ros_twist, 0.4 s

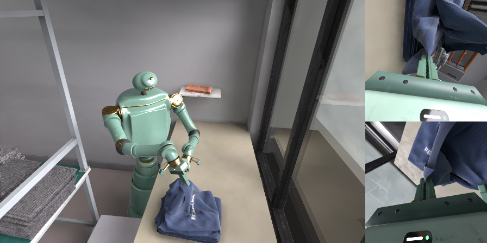R 690 -49 1064, 44 27 -85, -84 -22 -50, 3. L 521 30 917, 62 -60 -51, 37 -35 86, 3. Base. Camera 1395 -517 1877, -75 47 -47, 53 85 1

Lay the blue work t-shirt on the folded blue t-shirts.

right_twist: {linear: {x: 0.000, y: 0.000, z: 0.000}, angular: {x: 0.00, y: 0.00, z: 0.00}}
right_gripper: {position: 0.000}
left_twist: {linear: {x: -0.010, y: 0.040, z: -0.012}, angular: {x: -0.05, y: -0.05, z: -0.07}}
left_gripper: {position: 0.000}
cmd_vel: {linear: {x: 0.000, y: 0.000}, angular: {z: 0.000}}
